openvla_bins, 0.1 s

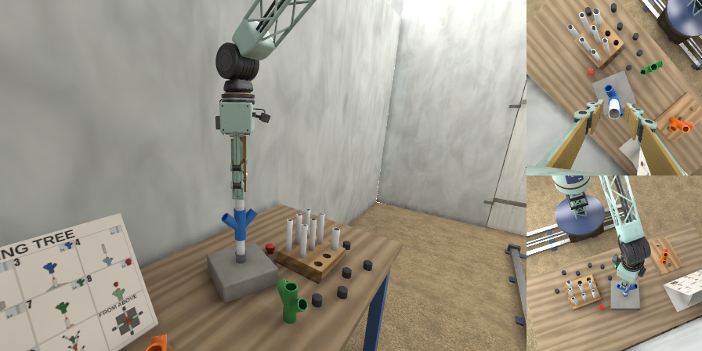R -70 35 716, -1 96 26, -4 26 -96, 54. Camera 534, 1 -96 -27

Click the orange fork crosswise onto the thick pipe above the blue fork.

128 126 127 128 128 128 78
